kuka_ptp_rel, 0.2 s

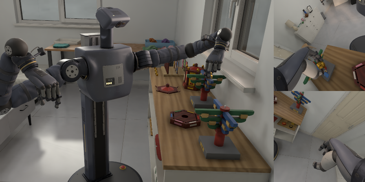R joints 9 70 44 121 103 -108 -4, 341 -401 332, 1 -1 -100, 82 57 0, 29, tips 15 16 125, 15 77 126, 7 43 74, -10 40 66, -22 39 59. L joints 119 76 -93 93 127 -91 -46, 446 370 350, 0 0 -100, -32 95 0, 23, tips 15 -25 124, 24 -63 125, 7 -64 125, -10 -43 56, -22 -41 51. Torso joints 616. Base. Camera 1184 -626 694, -76 55 -35, 58 81 3

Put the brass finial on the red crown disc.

R: PTP_REL {A1 -0.04, A2 0.01, A3 -0.11, A4 -0.14, A5 -0.08, A6 0.08, A7 -0.14}
L: PTP_REL {A1 -1.30, A2 -2.35, A3 -0.18, A4 -1.58, A5 -1.95, A6 3.27, A7 3.03}
L: GRIP(7.8)
